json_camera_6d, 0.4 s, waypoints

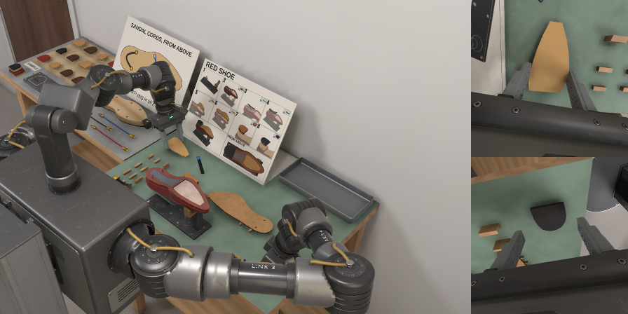R 95 307 1474, -25 59 77, -64 49 -59, 82. L -226 -57 1958, 15 86 49, -75 42 -51, 56. Camera 2063, 1 -76 -65
{"right": {"position": [0.095, 0.307, 1.474], "rotation": [0.728, 0.635, -0.259, -0.640, 0.493, -0.589], "gripper": 0.082}, "left": {"position": [-0.226, -0.057, 1.958], "rotation": [0.645, 0.295, -0.705, -0.750, 0.421, -0.510], "gripper": 0.056}}

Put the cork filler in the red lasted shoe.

{"right": {"position": [0.095, 0.307, 1.474], "rotation": [0.728, 0.635, -0.259, -0.640, 0.493, -0.589], "gripper": 0.082}, "left": {"position": [-0.225, -0.077, 1.937], "rotation": [0.645, 0.295, -0.705, -0.750, 0.421, -0.510], "gripper": 0.046}}
